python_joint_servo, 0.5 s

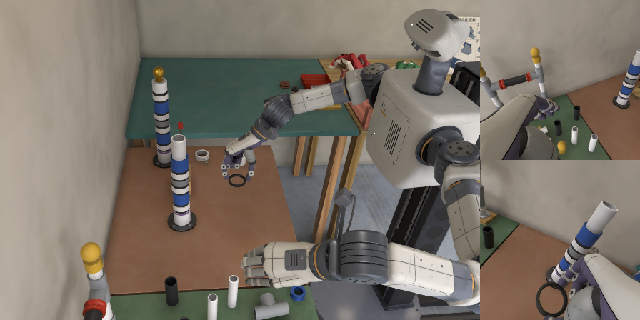R joints 62 20 -56 108 33 -100 79, 570 -19 226, 5 24 -97, 98 -21 0, 31, tips 15 15 125, 15 78 126, 6 43 71, -10 41 64, -22 39 58. L joints 75 69 -47 75 109 -80 6, 576 415 368, -10 -52 -85, -98 20 -1, 96, tips 15 12 123, 21 -106 124, 4 -106 125, -13 -107 122, -28 -104 102. Torso joints 628. Camera 783 916 1015, -18 -78 -61, -98 19 5
right.servo_j([1.082, 0.355, -0.981, 1.889, 0.572, -1.740, 1.380])
right.gripper.move(0.031)
right.move_thumb(0.015, 0.015, 0.125)
right.move_index(0.015, 0.078, 0.126)
right.move_middle(0.006, 0.043, 0.071)
right.move_ring(-0.010, 0.041, 0.064)
right.move_little(-0.022, 0.039, 0.058)
left.servo_j([1.315, 1.201, -0.826, 1.312, 1.896, -1.397, 0.100])
left.gripper.move(0.096)
left.move_thumb(0.015, 0.012, 0.123)
left.move_index(0.021, -0.106, 0.124)
left.move_middle(0.004, -0.106, 0.125)
left.move_ring(-0.013, -0.107, 0.122)
left.move_little(-0.028, -0.104, 0.102)
torso.move(0.628)

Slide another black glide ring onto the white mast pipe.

right.servo_j([1.313, 0.318, -0.856, 1.633, 0.716, -1.765, 1.182])
right.gripper.move(0.028)
right.move_thumb(0.015, 0.017, 0.125)
right.move_index(0.015, 0.076, 0.125)
right.move_middle(0.006, 0.043, 0.072)
right.move_little(-0.021, 0.039, 0.058)
left.servo_j([1.318, 1.200, -0.826, 1.310, 1.895, -1.399, 0.101])
torso.move(0.626)
